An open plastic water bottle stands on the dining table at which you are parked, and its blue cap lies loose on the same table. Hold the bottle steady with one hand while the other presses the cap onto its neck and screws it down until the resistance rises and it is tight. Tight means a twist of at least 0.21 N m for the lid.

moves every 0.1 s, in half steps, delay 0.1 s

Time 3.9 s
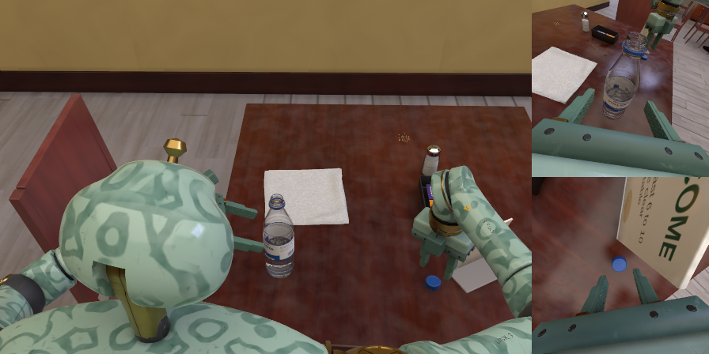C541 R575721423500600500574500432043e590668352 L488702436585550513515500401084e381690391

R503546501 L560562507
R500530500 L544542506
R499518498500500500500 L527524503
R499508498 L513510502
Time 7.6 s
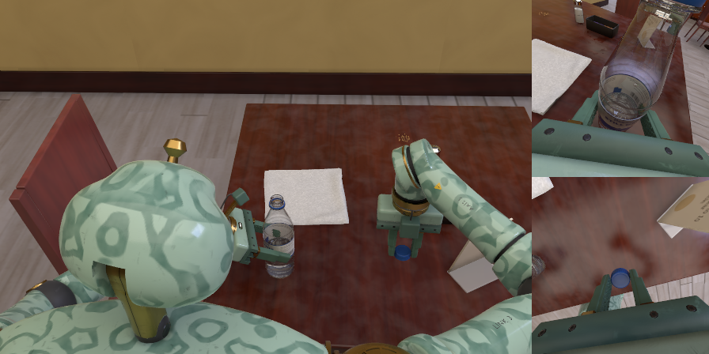C541 R553700420501600499600499492031e589658359 L500714438586550513515500401061e394695390

R424440520501402502500
R424440520499402503500
R426438520499402503500
R426440520501404502500e453456548
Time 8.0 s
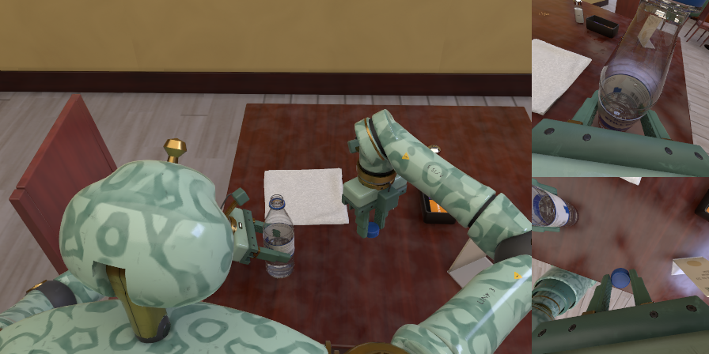C541 R538687424500600500581500559031e582648370 L500714438586550513515500401061e394695390

R424440520501402502500
R423444521501402502500
R421448524501402502500
R418458527501402502500
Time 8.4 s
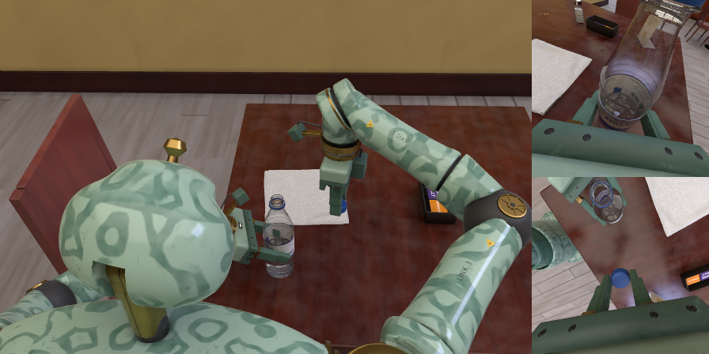C541 R524676428500600499532500595031e572637379 L500714438586550513515500401061e394695390

R414468533501402502500
R415488534501414502500
R423510534501434502500e431500533
R443526524501458502500
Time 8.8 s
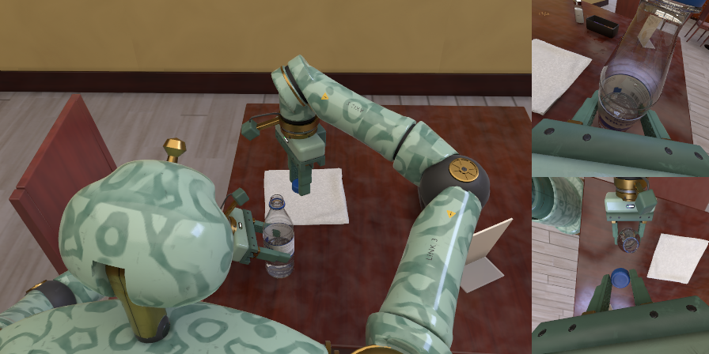C541 R505668435500600499458501591031e557629387 L500714438586550513515500401061e394695390

R470530513
R491522503503496501500
hold
hold
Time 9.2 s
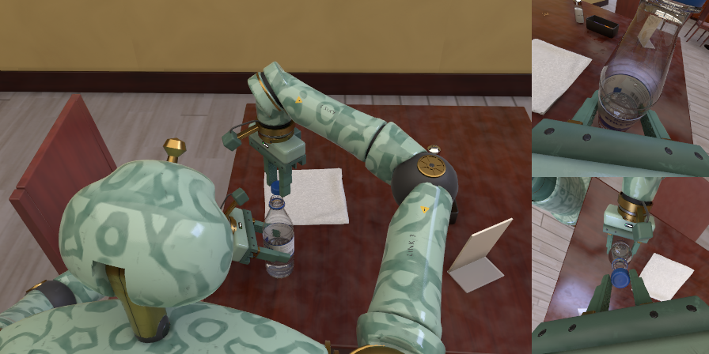C541 R497674439500600500441500581031e550632391 L500714438586550513515500401061e394695390

R500500500
hold
R499502496
R494506494
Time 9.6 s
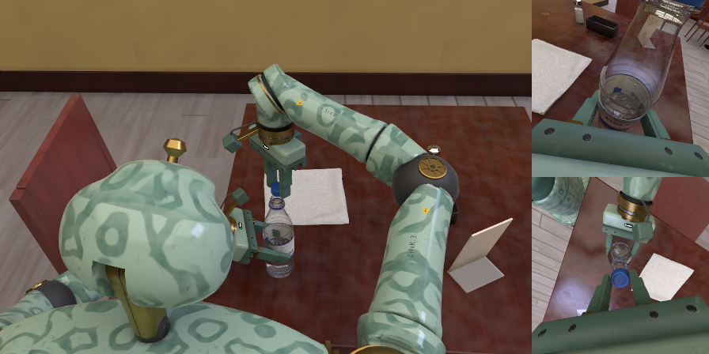C541 R497674439500600500441500581031e550632391 L500714438586550513515500401061e394695390

R491510493
R494512496
R499510496
R499508498
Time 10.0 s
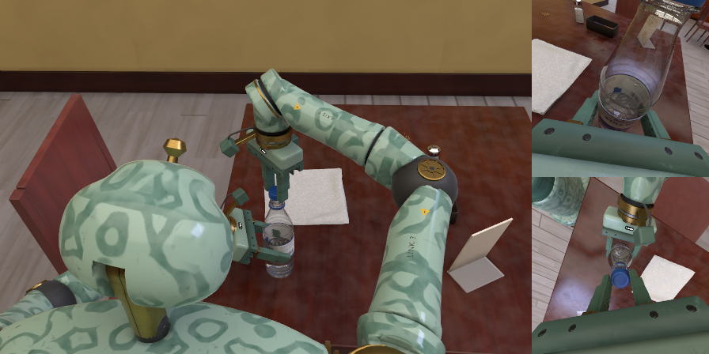C541 R496676438500600500441500581031e550633391 L500714438586550513515500401061e394695390

R499506498
R499506498
R499506498
R499504498
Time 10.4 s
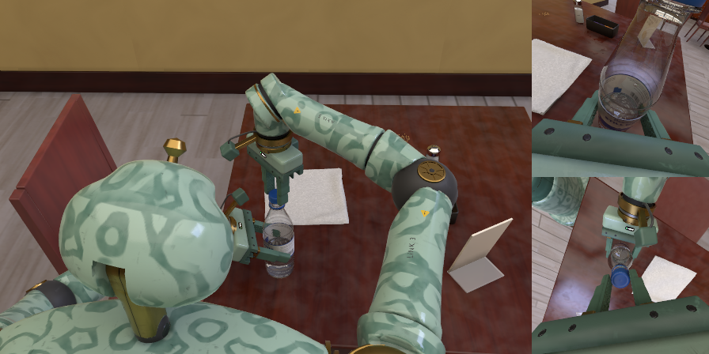C541 R496678438500600500441500581031e550634391 L500714438586550513515500401061e394695390

R499502498
hold
hold
R502502499500500500490
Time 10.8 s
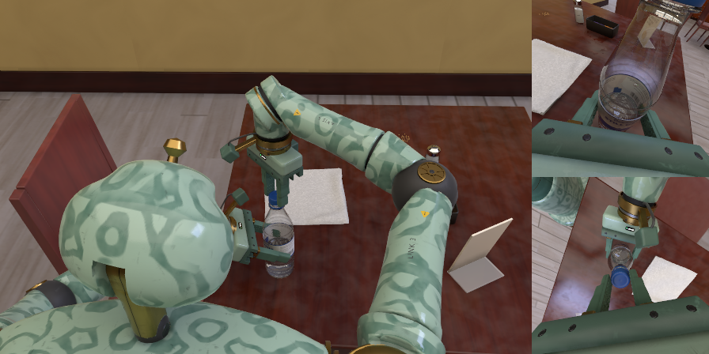C541 R496679438500600500441500581031e550635391 L500714438586550513515500401061e394695390

R502504499
R500506500
R499506498500504500500
R499508498499526498500
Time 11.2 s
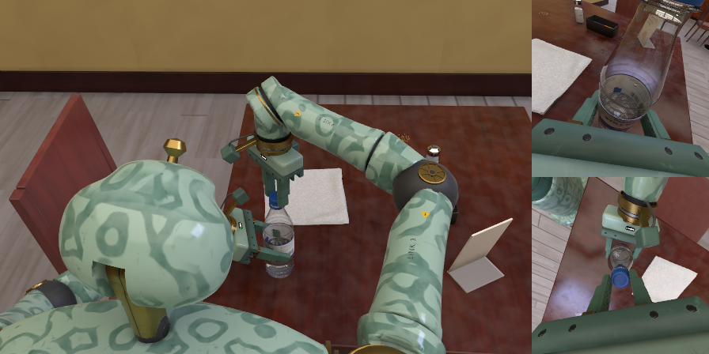C541 R496679438500600500441500581030e551635391 L500714438586550513515500401061e394695390

R500508500499554498500
R500508500500584500500
R500508500500604500500e496530506
R500508500500612500500
